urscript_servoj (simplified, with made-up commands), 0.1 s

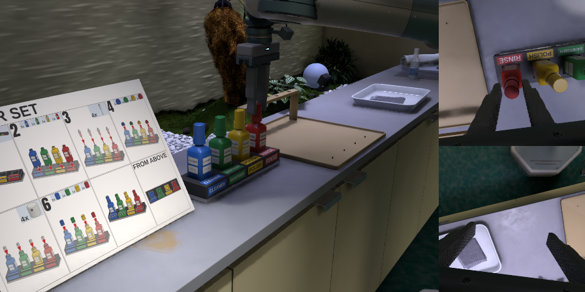R joints 116 52 -91 120 -67 99 -103, 480 -260 310, 0 0 -100, 14 99 0, 128. L joints 115 69 -116 112 -83 84 -125, 520 436 154, 0 0 -100, -24 97 0, 37. Torso joints 617. Base. Camera -354 1265 458, 74 -59 -32, -63 -78 1
right: servoj([2.0195, 0.9126, -1.5925, 2.0863, -1.1654, 1.7229, -1.8038])
right: rq_move(0)
left: servoj([2.0056, 1.2031, -2.0295, 1.9532, -1.4503, 1.4658, -2.1879])
left: rq_move(181)
set_torso([0.617])
set_base([0.000, 0.000, 0.0000])

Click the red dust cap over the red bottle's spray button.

left: servoj([2.0529, 1.2059, -1.9984, 1.9556, -1.4086, 1.5309, -2.1861])
left: rq_move(161)
set_base([0.000, 0.000, 0.0003])
